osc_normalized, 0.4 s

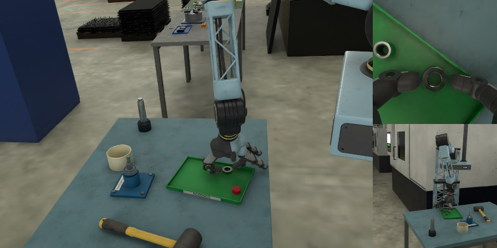R 497 -148 866, 14 -26 -96, -82 -56 4, 38, tips 0 -32 158, 30 125 157, 0 30 160, -30 124 157. Camera 170 774 1591, 40 -78 -48, -91 -41 -9

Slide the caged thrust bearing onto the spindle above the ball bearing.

[0.000, 0.000, 0.000, 0.000, 0.000, 0.000, 0.63, 0.000, 0.023, -0.001, 0.000, 0.000, 0.000, 0.000, -0.029, -0.001, 0.000, 0.000, 0.000]
